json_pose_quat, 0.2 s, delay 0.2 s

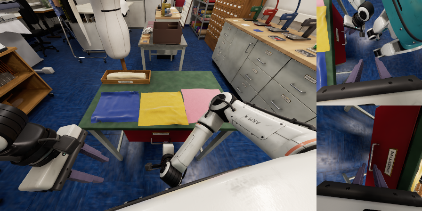R 356 -120 661, 62 -17 -76, 74 -20 65, 29. L 259 142 899, -10 -25 -96, -98 20 5, 46. Base. Head -14 49. Camera 146 -19 1289, 64 -16 -75, -25 -97 0
{"right": {"position": [0.356, -0.120, 0.661], "rotation": [0.273, 0.745, 0.572, 0.210], "gripper": 0.029}, "left": {"position": [0.259, 0.142, 0.899], "rotation": [0.119, 0.629, -0.766, 0.065], "gripper": 0.046}, "base": [0.000, 0.000, 0.000], "head": [-0.250, 0.851]}

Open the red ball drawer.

{"right": {"position": [0.366, -0.123, 0.650], "rotation": [0.272, 0.745, 0.572, 0.209]}, "left": {"position": [0.259, 0.142, 0.898]}, "head": [-0.250, 0.850]}
